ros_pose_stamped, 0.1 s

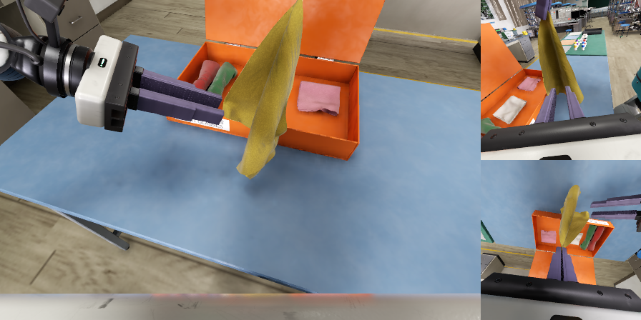R 440 -69 375, 48 -14 -87, 29 96 0, 2. L 412 42 218, 12 -89 -44, -99 -13 -1, 24. Base. Head 0 55. Camera 142 0 461, 57 0 -82, 0 -100 0
right_pose: {position: {x: 0.4402, y: -0.0691, z: 0.3749}, orientation: {x: 0.139, y: 0.956, z: -0.038, w: 0.256}}
right_gripper: {position: 0.0018}
left_pose: {position: {x: 0.4120, y: 0.0421, z: 0.2184}, orientation: {x: 0.638, y: -0.559, z: 0.400, w: 0.347}}
left_gripper: {position: 0.0242}
base: {forward: 0.0000, left: 0.0000, turn_left: 0.000}
head: {pan: -0.001, tilt: 0.959}

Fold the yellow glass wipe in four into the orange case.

right_pose: {position: {x: 0.4401, y: -0.0691, z: 0.3749}, orientation: {x: 0.138, y: 0.956, z: -0.038, w: 0.256}}
right_gripper: {position: 0.0000}
left_pose: {position: {x: 0.4110, y: 0.0461, z: 0.2204}, orientation: {x: 0.638, y: -0.559, z: 0.400, w: 0.347}}
left_gripper: {position: 0.0282}
